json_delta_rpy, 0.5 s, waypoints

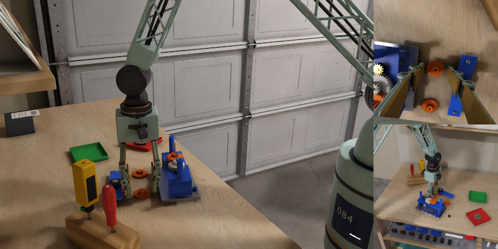R 625 -377 900, 0 0 -100, 96 -29 0, 66. Camera 932 542 1482, -42 -83 -37, -89 45 0

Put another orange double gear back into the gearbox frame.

{"arm": {"position": {"x": -0.4, "y": 0.2, "z": -15.3}, "rotation": {"roll": -0.2, "pitch": -0.2, "yaw": 0.2}}}
